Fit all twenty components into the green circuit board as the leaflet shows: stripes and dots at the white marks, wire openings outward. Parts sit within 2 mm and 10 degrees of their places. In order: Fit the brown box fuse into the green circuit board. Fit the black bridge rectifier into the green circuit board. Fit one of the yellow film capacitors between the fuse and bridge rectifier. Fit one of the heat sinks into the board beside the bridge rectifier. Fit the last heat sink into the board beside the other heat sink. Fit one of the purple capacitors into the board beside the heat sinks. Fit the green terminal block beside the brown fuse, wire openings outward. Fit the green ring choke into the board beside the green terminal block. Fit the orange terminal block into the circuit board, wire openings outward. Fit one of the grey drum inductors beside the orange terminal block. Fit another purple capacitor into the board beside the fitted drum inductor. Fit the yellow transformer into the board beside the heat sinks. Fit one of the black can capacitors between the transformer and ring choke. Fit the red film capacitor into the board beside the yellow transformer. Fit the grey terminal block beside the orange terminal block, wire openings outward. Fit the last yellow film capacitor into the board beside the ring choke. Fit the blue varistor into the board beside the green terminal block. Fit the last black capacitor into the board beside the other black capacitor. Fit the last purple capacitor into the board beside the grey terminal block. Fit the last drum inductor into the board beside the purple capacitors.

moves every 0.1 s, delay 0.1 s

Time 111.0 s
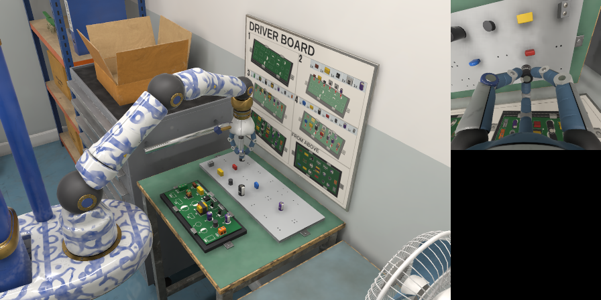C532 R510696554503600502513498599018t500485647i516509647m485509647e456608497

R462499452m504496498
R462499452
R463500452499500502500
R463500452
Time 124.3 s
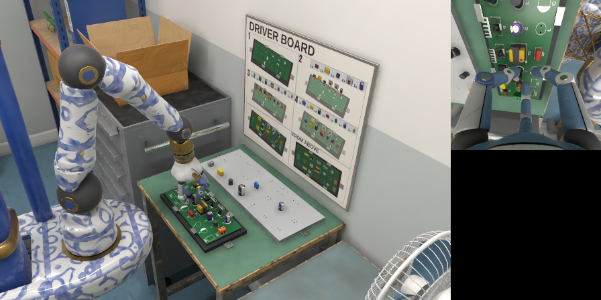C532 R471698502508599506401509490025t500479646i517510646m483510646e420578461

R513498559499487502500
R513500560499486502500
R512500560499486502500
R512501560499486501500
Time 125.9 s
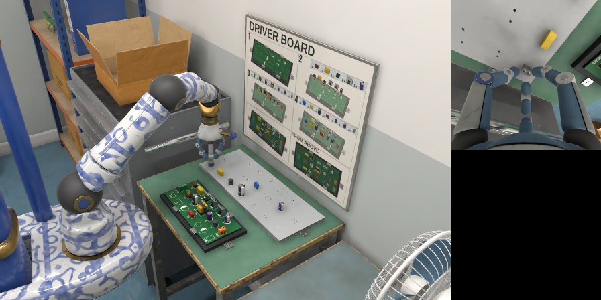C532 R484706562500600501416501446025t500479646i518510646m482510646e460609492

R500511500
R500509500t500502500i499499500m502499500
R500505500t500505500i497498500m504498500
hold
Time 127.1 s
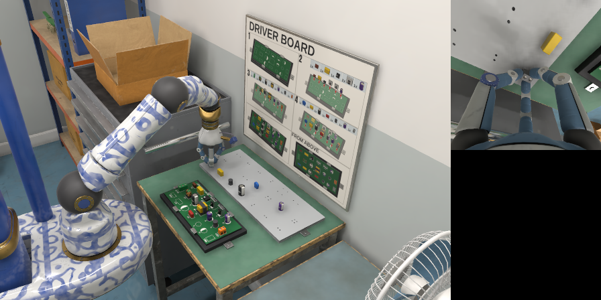C532 R484710562500600500416500446014t500486646i514508646m487507646e461611493

R500481493500508500500
R500474485500517500500
R501473472500528500500
R501478460499536501500
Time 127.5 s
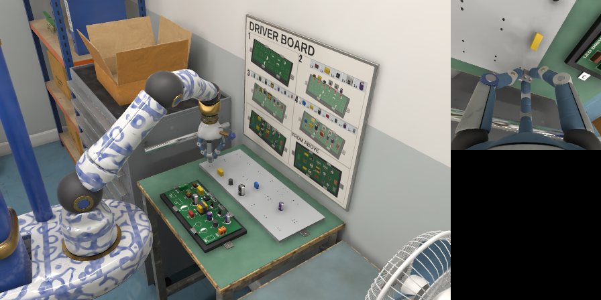C532 R484701558501600501408501461014t500486646i514508646m487507646e458605490

R501486453500542501500
R501493450500545501500
R501497448500548501500
R501499448499550502500
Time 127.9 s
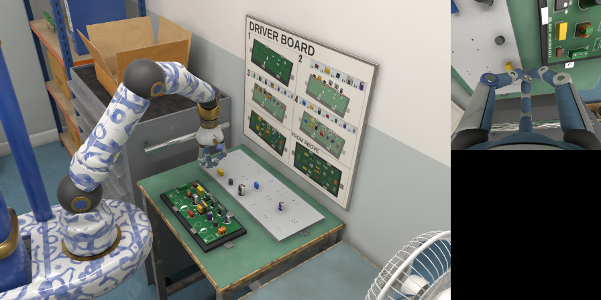C532 R484696538501600502403500523014t500486646i514507646m487507646e449593479

R501500449499551502500
R501500449499551501500
R501499448499552501500
R501500448499552501500
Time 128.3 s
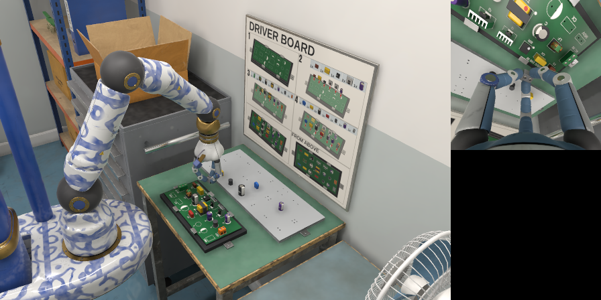C532 R485696516501600502445499583014t500486646i514507646m487507646e438585471

R501501449499551501500
R501500448499551500500
R501500449499549500500
R501500449499547501500
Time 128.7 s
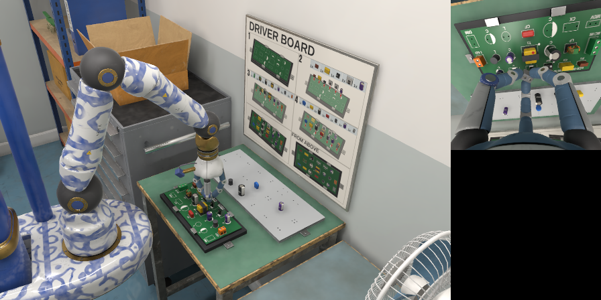C532 R485696494502600502518498598014t500486646i514507646m487507646e430581465

R502502450499544501500
R502506451499541501500
R501514460499534500500i496499499
R501520471499526500500
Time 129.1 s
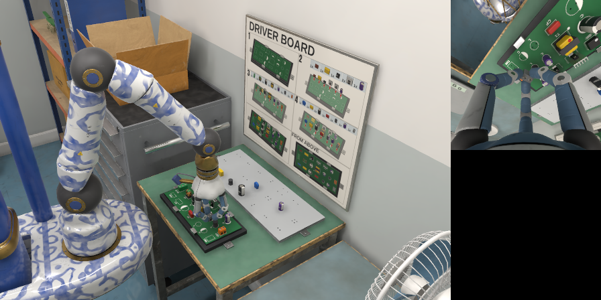C532 R485698473501600501573498568014t500486646i514507646m487507646e426580461

R500519485499515500500
R500513494
R500506499
R500502500
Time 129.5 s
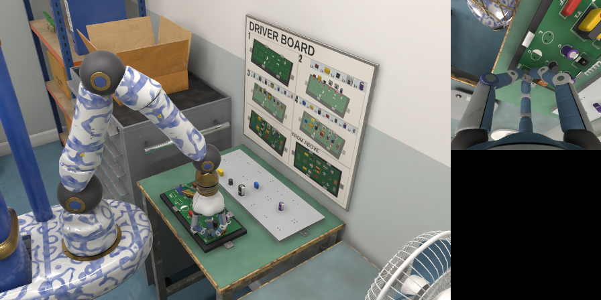C532 R485705467501600500585499553014t500486646i514508646m487507646e431581460

hold
hold
R499501499500501500500
R499503499500502500500
R499504499
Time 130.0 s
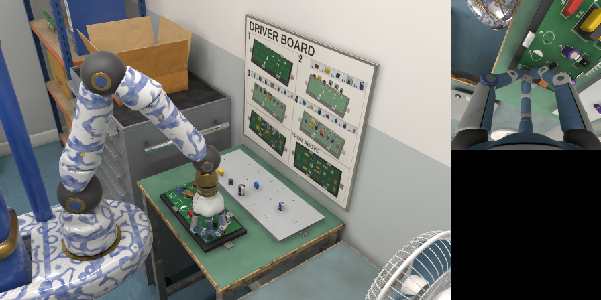C532 R485705467501600500585499553014t500486646i514508646m487507646e431582460

R499504500
R500504500
R500504500m504500499
hold
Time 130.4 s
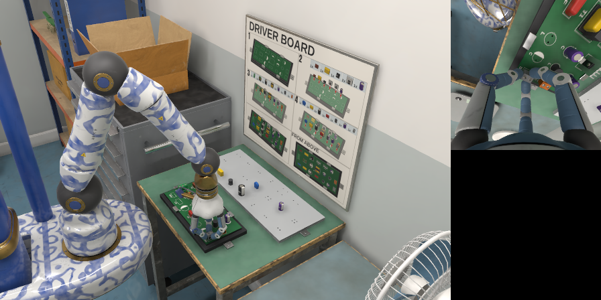C532 R485707467501600500585499552014t500486646i514508646m487507646e433582460

hold
R500500500i495499498
hold
Rt500501500i497499499m503499499
Ri499500500m501500500
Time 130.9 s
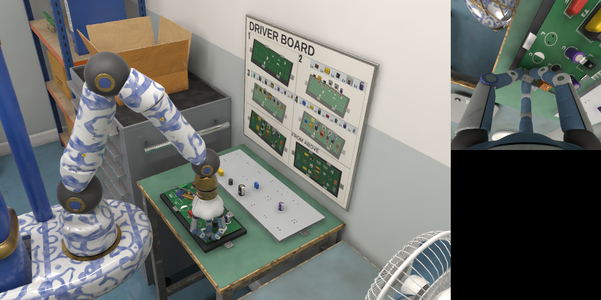C532 R485708467501600500585499552016t500486646i515508646m486508647e433582460

Rt500499500i501500500m499500500
Rt500498500i501501500m499501500
Rt500497500i502501500m498501500
Rt500497500i502501500m498502500
Ri502501500
Rt500498500m498501500
R500498500t500498500
R500490501500501500500
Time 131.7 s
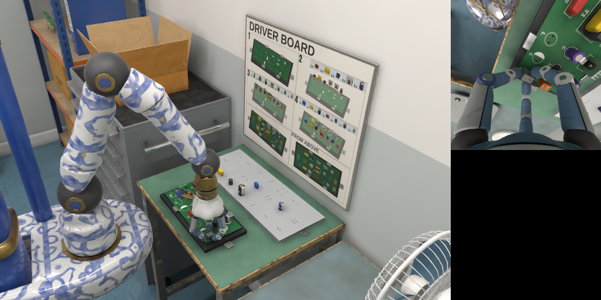C532 R485708467501600500585499552021t500482646i517510646m484510647e433582460

R500482504500502500500
R502479518500509500500t500499500
R504480535500517501500
R504488548500524501500
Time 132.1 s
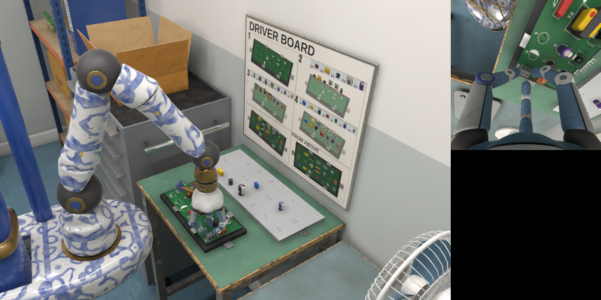C532 R485701470502600500588498547023t500481646i517510646m483510647e429581461

R504495555500528500500
R505499557501530500500
R505500558501532500500
R504500557501534500500
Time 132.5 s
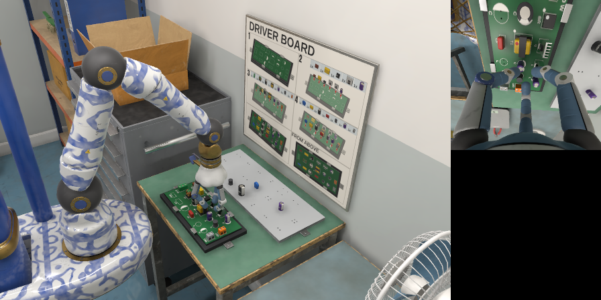C532 R487698492501600499600499510024t500480646i517510646m483510647e431582468

R504500557501534500500
R505500557501534500500
R505501558501534500500
R505501557501533499500
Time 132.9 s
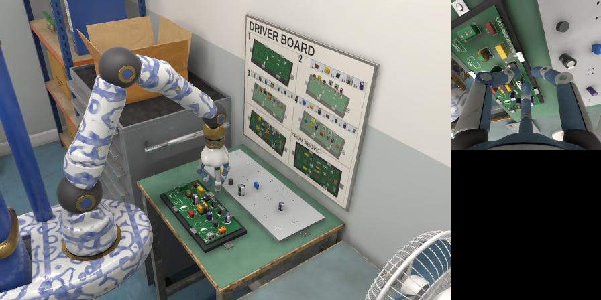C532 R489698517500600500592500461024t500480646i517510646m483510647e436586480

R504501556501531499500
R504505553501527499500
R504510546501522499500
R503515531501515499500
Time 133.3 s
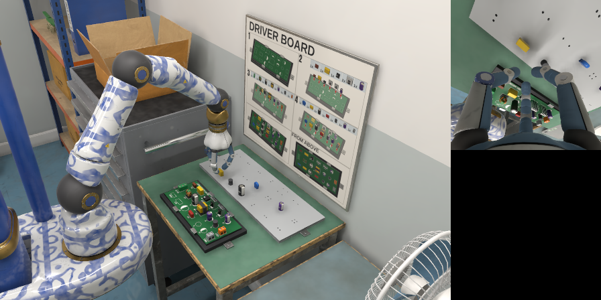C532 R491699540501600500566499425024t500480646i517510646m483510647e439594494

R502517516501509499500
R501512505
hold
R500500500
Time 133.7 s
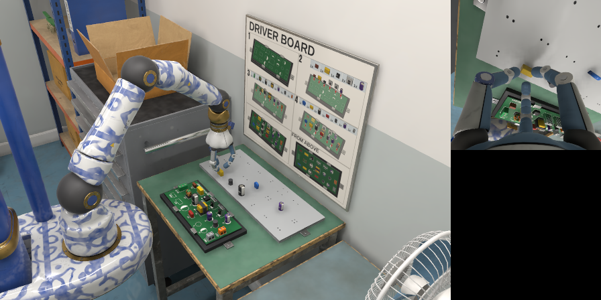C532 R492705549501600500554499416024t500480646i517510646m483510647e441600502

hold
hold
R500504500
R500509500499499501500
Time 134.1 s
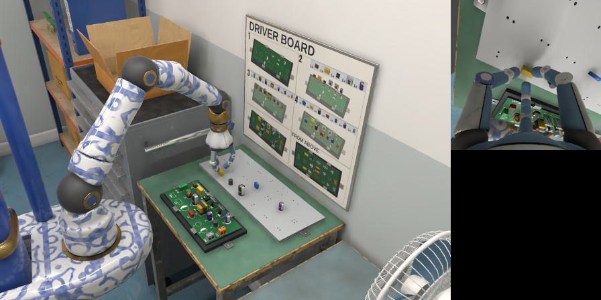C532 R492705550502600500554500416024t500480646i517510646m483510647e441600502

R500510500
R500508500
hold
hold
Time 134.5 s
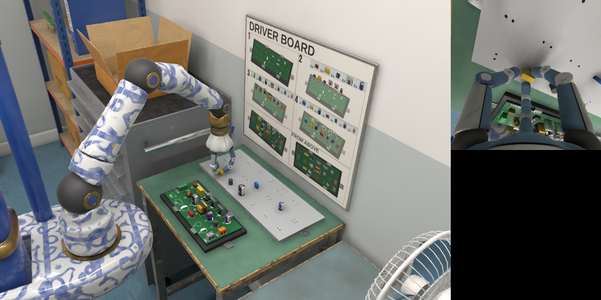C532 R492709550501600499554499416024t500480646i517510646m483510647e443602503

R500500500
Rt500504500i496498500m504497500
hold
Rt500504500i496498500m504497500
Rt500504501i496497500m505497500
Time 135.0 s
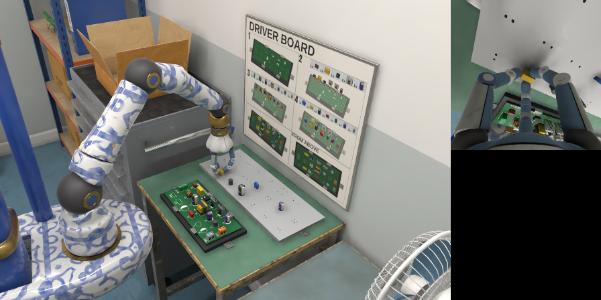C532 R492709550501600499554499416017t500483646i514508647m486508647e443602503

Rt500504501i496497500
Rt500500499i498499499m502499499
Rt500502498i495498497m505498497
hold
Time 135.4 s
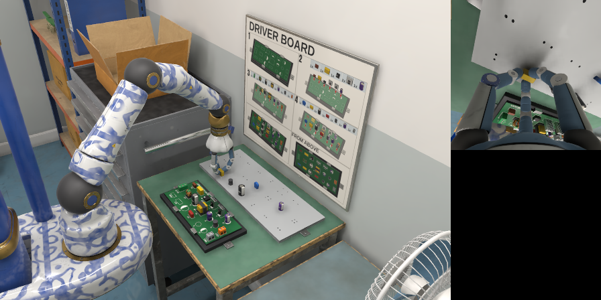C532 R492709550501600499554499416013t500485647i513507647m487507647e443602503

R500497500i496499498m504498498
R500493500
R498486497
R493477492
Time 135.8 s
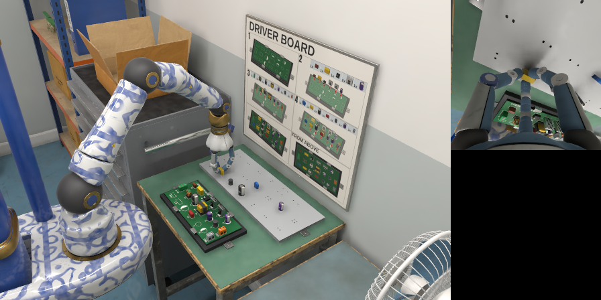C532 R492707550501600499554499416013t500485646i512507646m488507647e442601503

R486474483
R477477472
R472485465
R469492463500500501500
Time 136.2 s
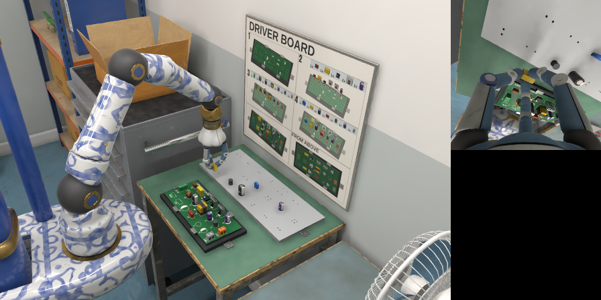C532 R485697541501600500554500416013t500485646i512507646m488507647e436593495

R468498462
R468499460
R468500460
R468501461
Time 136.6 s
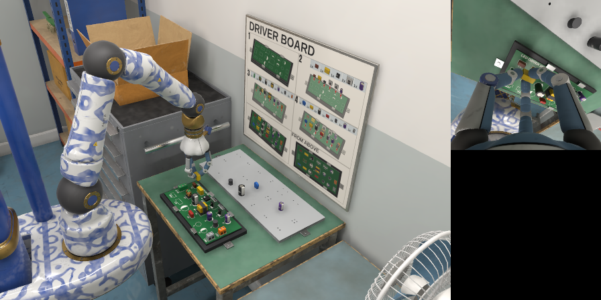C532 R471696525501600501554500416013t500485646i512507646m488507647e426584483

R471507465
R476515471
R484518481
R493515491
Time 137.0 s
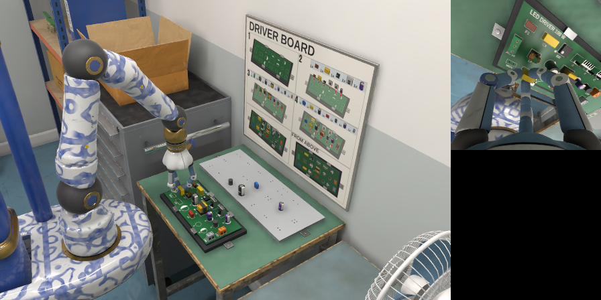C532 R460701511500600501554500416013t500485646i512507646m488507647e418580474

R498510497
hold
hold
hold
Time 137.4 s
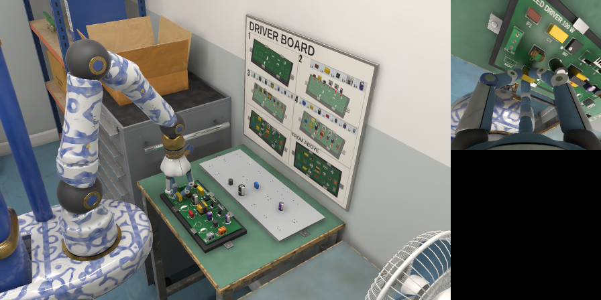C532 R459704510500600500554500416013t500485646i512507646m488507647e419580475

R500502500500501500500
R500504499
R500504499500501500500
R501504500
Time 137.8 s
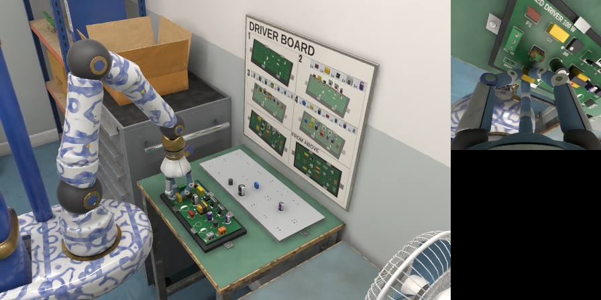C532 R459705510500600500554500416013t500485646i512507646m488507647e420580475

R500504500
R500504500
hold
R500501500
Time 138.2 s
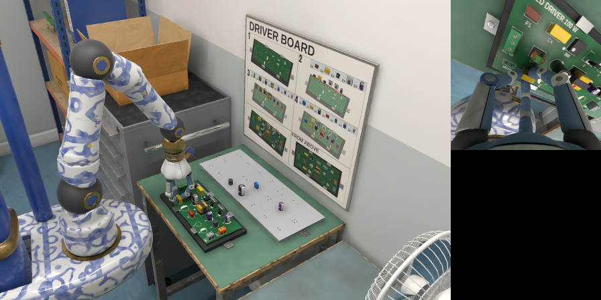C532 R459707510500600500553500415012t500485646i512507646m488506647e421581477

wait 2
Ri497500499m503499499
Rt500501500i499500500m501500500
Rt500499500i501500500m499500500
Rt500498500i501501500m499501500
Rt500497500i502501500m498501500
Rt500497500i502502500m498502500
Rt500499500
Rt500499500i502501500m498502500
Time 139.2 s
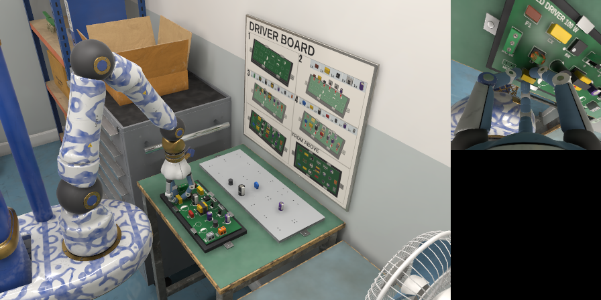C532 R459707510500600500553500415018t500482646i515508647m485508647e421581477

R500498500
R501490500i501501500
R504482501
R518478506
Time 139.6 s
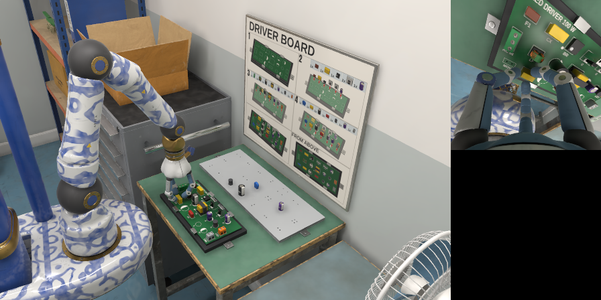C532 R459704510500600500553500415021t500482646i516509647m484509647e420580476

R533479511
R544487515
R549495516
R552499516
